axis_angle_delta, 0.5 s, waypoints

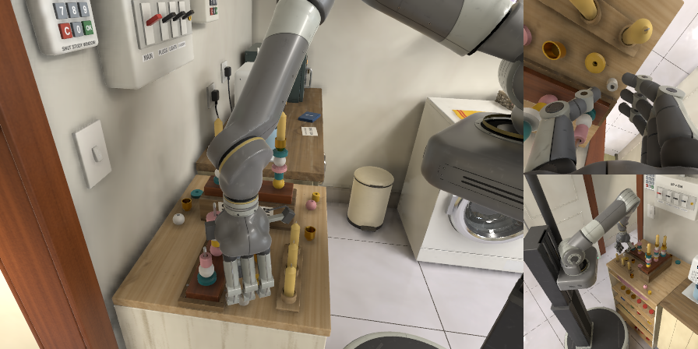R 329 437 62, 0 0 -100, -91 42 0, 34, tips 0 -30 176, 30 27 178, 0 27 178, -30 27 178. Base. Camera -44 728 564, 65 -59 -48, -66 -75 2

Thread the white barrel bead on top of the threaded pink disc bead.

position: -0.1 0.0 -3.8; rotation: 0.37 -0.15 -0.92 0.3; gripper: 3.4; thumb: 0.0 -0.1 0.0; index: 0.0 0.0 0.0; middle: 0.0 0.0 0.0; ring: 0.0 0.0 0.0
